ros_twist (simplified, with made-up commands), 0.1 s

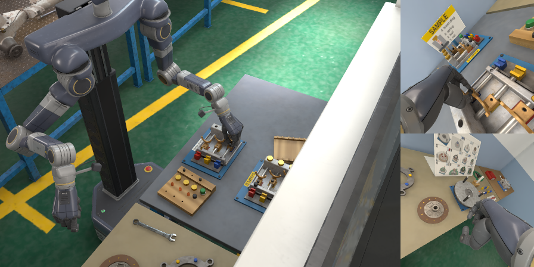R 356 -521 222, 0 0 -100, 67 -75 0, 10, tips 18 29 106, 18 65 108, 6 43 74, -10 40 66, -21 39 59. L 474 198 56, 5 -3 -100, -98 17 -6, 5, tips 15 -33 123, 16 -59 126, 7 -45 62, -10 -43 56, -22 -42 51. Base. Camera 1123 -849 1358, -43 55 -71, 80 60 -2

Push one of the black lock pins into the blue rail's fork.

right_twist: {linear: {x: 0.000, y: 0.000, z: 0.000}, angular: {x: 0.00, y: 0.00, z: 0.00}}
right_gripper: {position: 0.010}
right_thumb: {thumb_x: 0.000, thumb_y: 0.000, thumb_z: 0.000}
right_index: {index_x: 0.000, index_y: 0.000, index_z: 0.000}
right_middle: {middle_x: 0.000, middle_y: 0.000, middle_z: 0.000}
right_ring: {ring_x: 0.000, ring_y: 0.000, ring_z: 0.000}
right_little: {little_x: 0.000, little_y: 0.000, little_z: 0.000}
left_twist: {linear: {x: -0.003, y: -0.005, z: 0.032}, angular: {x: 0.09, y: 0.14, z: 0.00}}
left_gripper: {position: 0.014}
left_thumb: {thumb_x: -0.002, thumb_y: 0.011, thumb_z: 0.003}
left_index: {index_x: 0.000, index_y: 0.000, index_z: 0.000}
left_middle: {middle_x: -0.005, middle_y: 0.002, middle_z: 0.028}
left_ring: {ring_x: 0.000, ring_y: 0.008, ring_z: 0.012}
left_little: {little_x: 0.005, little_y: 0.006, little_z: 0.022}
cmd_vel: {linear: {x: 0.000, y: 0.000}, angular: {z: 0.00}}
